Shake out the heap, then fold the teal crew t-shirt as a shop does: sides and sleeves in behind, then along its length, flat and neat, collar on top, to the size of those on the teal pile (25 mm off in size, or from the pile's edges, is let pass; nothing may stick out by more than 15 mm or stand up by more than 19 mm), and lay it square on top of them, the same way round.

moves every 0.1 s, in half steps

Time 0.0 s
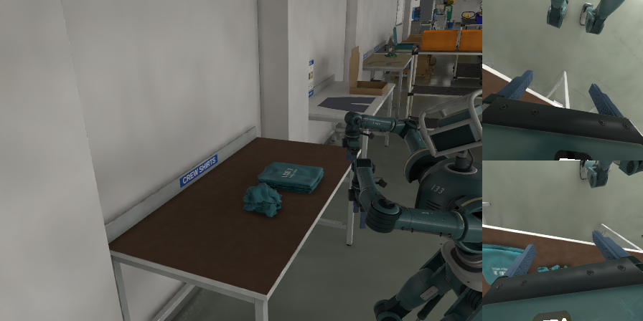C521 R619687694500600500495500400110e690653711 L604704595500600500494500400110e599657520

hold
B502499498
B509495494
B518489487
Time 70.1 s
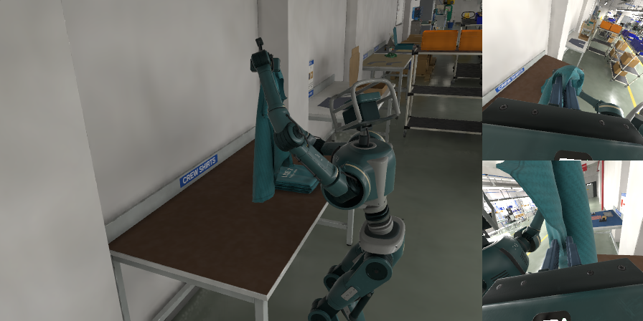C521 R532638704485500401401500515015e594690761 L526570679518530594598500481004e536614588

hold
R500500500500500500492
R500500500500500500492
hold
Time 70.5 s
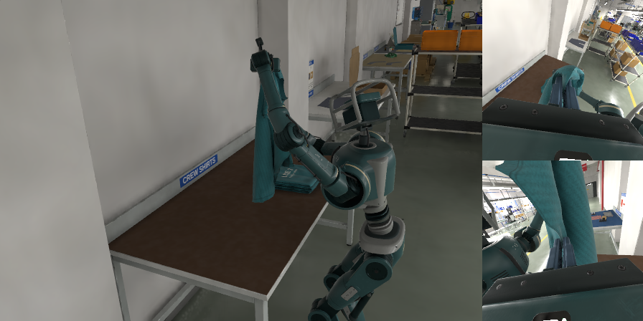C521 R532638704485500401401500515004e594690761 L526570679518530594598500481004e536614588

R502500501500500500495
hold
hold
hold
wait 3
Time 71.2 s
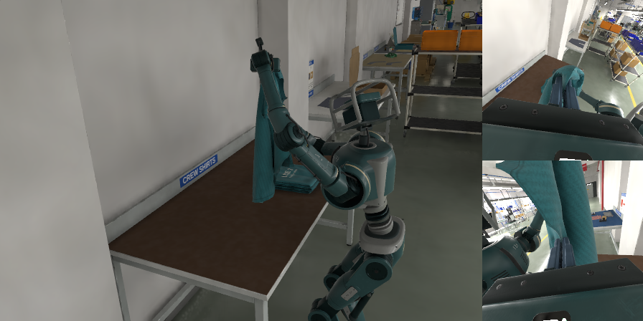C521 R532638704485500401401500515002e594690761 L526570679518530594598500481004e536614588

R507476513509510499500 L494508492497500501500
R515450526516518495500 L488518486493502502500
R521438532521522494500 L485524481491504501500
R521442532521520494500 L485524481493504502500
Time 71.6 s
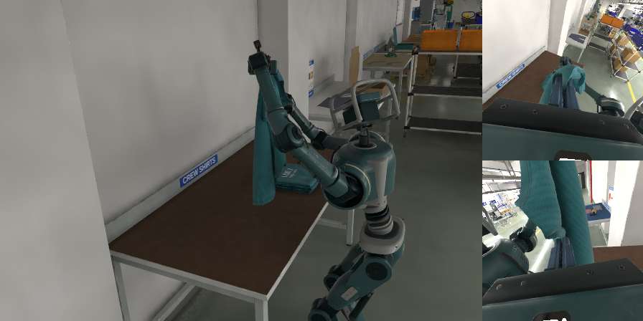C521 R536628710474512404404501527002e597681765 L524574676519535592598500479004e536615587

R521442532521520494500 L483524480493502502500
R520440531521522494500 L483524480491502501500
R521440532521522494500 L485524481491502501500
R521440532519520493500 L486526483493502502500
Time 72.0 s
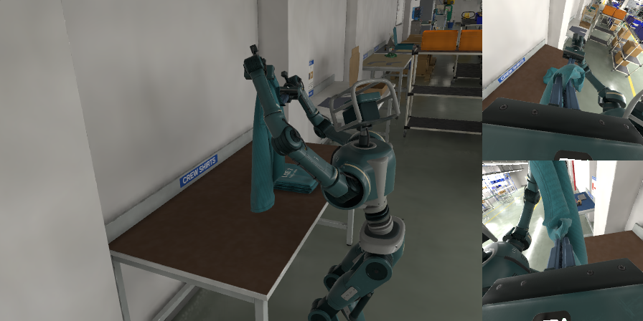C521 R540615717461528412409501541002e601665768 L520579672520540589597500478004e534617585

R515434519514518494500 L491542489498504499500
R509428505509518497500 L494560492504508499500
R506426494508516496500 L496570492507508498500
R506426494506516495500 L498570493507508498500
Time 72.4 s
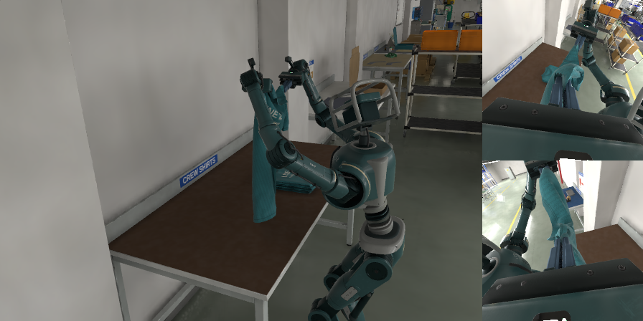C521 R542602718453535419414501550002e602649766 L519590670524538589597500474004e529626577

R508424496505516497500 L499568496507508498500
R508424496505516497500 L499568496507510498500e487548460
R506424495505516497500 L497568495507510498500
R506428495505516497500 L499568497507508498500
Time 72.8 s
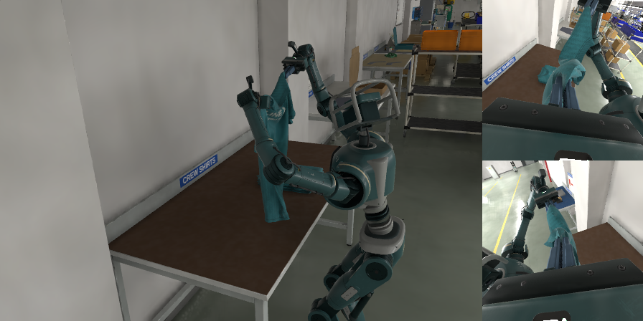C521 R543586717445540426420501560002e603633758 L519605669530533589595500468004e526636569

R502448488502508501500 L506558514510506495500
R495470482497502503500 L514550534514506494500
R490480480494498505500 L517546545516508495500
R491480481494496505500 L517546545515508492500
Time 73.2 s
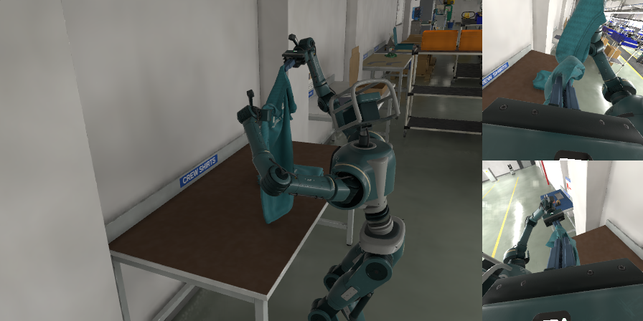C521 R543578714443539428422500562002e603625752 L521616675536523590593500463004e523646566

R493480477494496505500 L518544543515506492500
R493480475494496505500 L518544543517506493500
R493480477494496505500 L517544545516506495500
R492480479494496505500 L518544543516506495500
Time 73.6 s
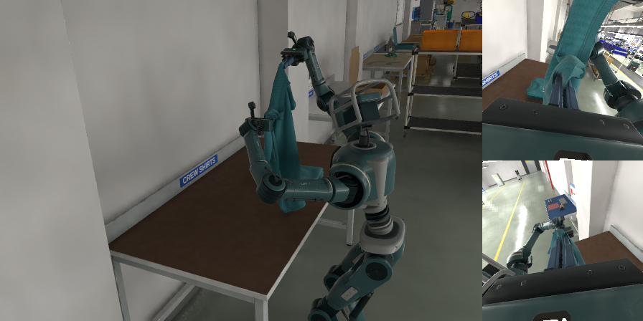C521 R541573708444534424420500560002e601624749 L525627686541509591591500459004e519654569

R492480479494496505500 L518544543517506493500
R494482479494496505500 L517542541515506492500
R496488486 L511526526
hold
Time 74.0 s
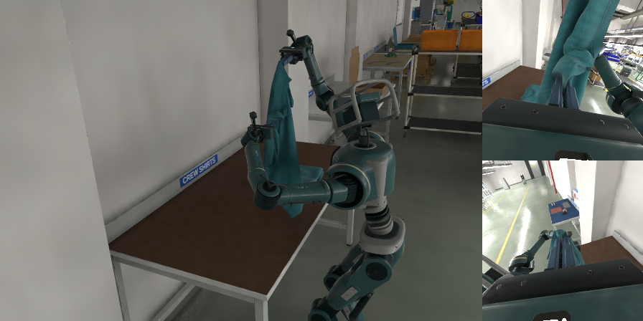C521 R539570705445531422418500558002e599622746 L528634692544500590590500456004e516662574

hold
L501500498
hold
L500500500500500500540
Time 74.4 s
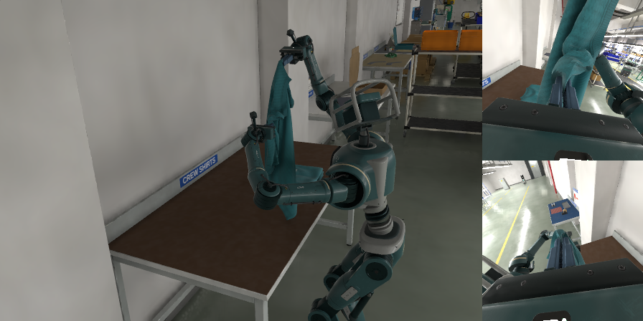C521 R539570705445531422418500558002e599622746 L528634692544500590590500456004e516662574

L500500500500500500540
L500500500500500500540
L500500500500500500534
hold
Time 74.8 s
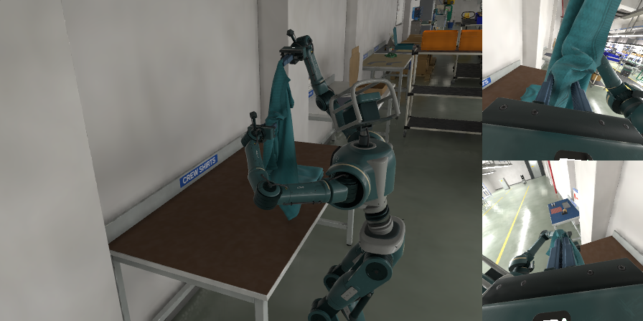C521 R539570705445531422418500558002e599622746 L528634692544500590590500456039e516662574

hold
hold
hold
L494506492
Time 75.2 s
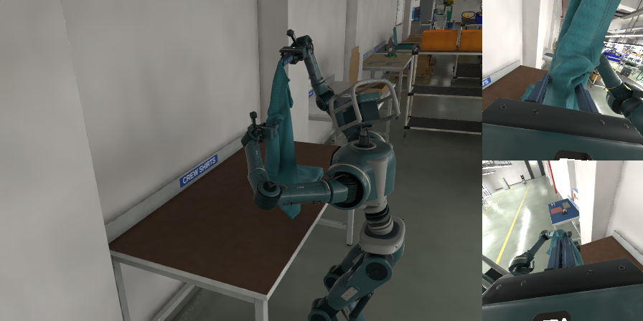C521 R540570705445531422418500558002e599622746 L528634692544500590590500456050e516662574

L480518477e505508483
L467526465
L465530459
L466530460
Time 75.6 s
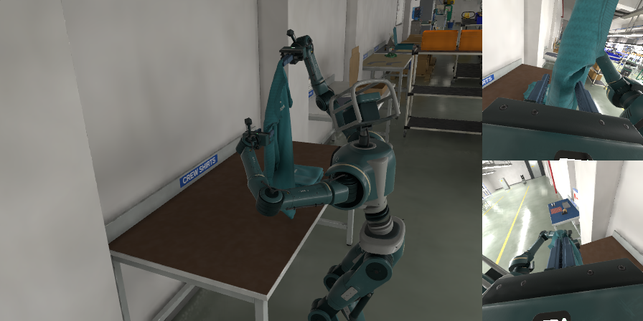C521 R539570705445531422418500558002e599622746 L521640685544500590590500456050e517666569

L466530460
L466530460500502500500
L466530462
L464530461
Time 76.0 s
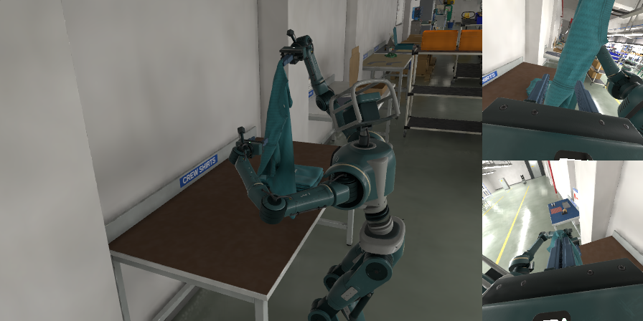C521 R540570705445531422418500558002e599622746 L515645678545500590590500455050e520671564

L466530460
L466530460
L466530462
L466530462e509504484
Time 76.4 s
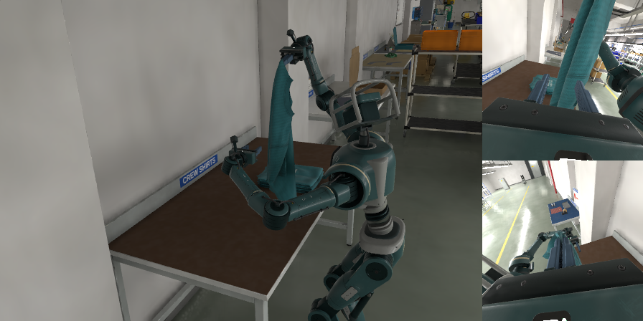C521 R540570705445531422418500558002e599622746 L507652668545500590590500455050e522674559

L466530460
L472524468
L486514483
L497504497
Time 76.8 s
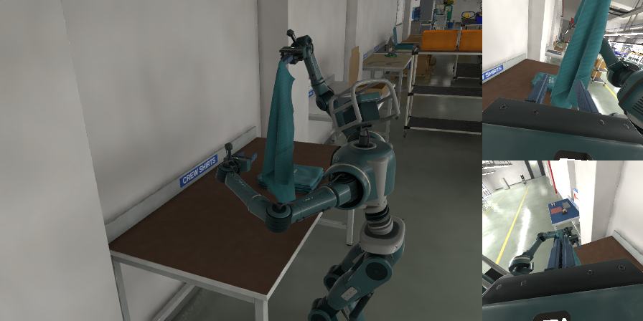C521 R539570705445531422418500558002e599622747 L502657663545500589589500455050e524675557

hold
hold
hold
hold
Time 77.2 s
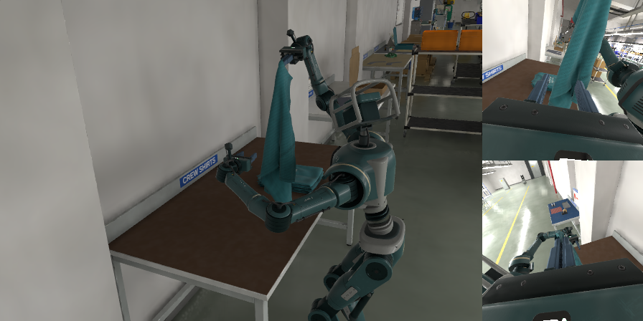C521 R539570705445531422418500558002e599622747 L502657663545500589589500455050e524675557

hold
hold
hold
hold
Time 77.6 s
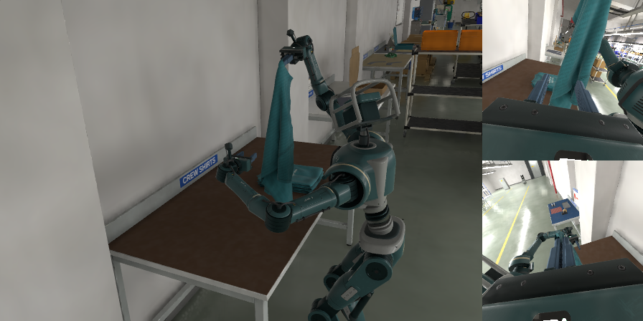C521 R540570705445531422418500558002e599622747 L502657663545500589589500455050e524675557

hold
hold
hold
hold
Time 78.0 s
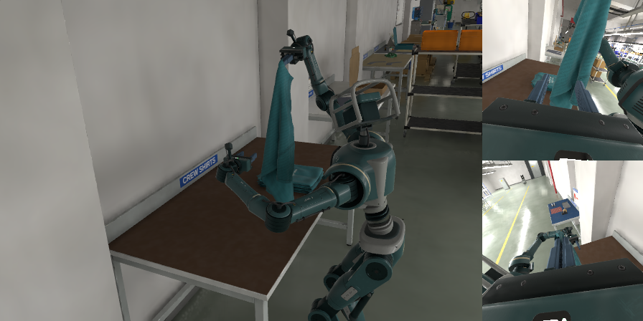C521 R540570705445531422418500558002e599622746 L502657663545500589589500455050e523675557

hold
hold
hold
hold
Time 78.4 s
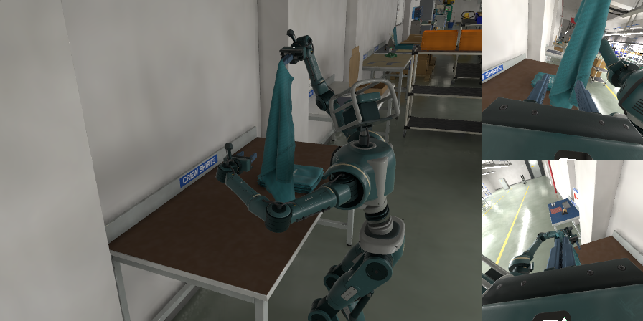C521 R540570705445531422418500558002e599622746 L502657663545500589589500455050e523675557

hold
hold
hold
hold
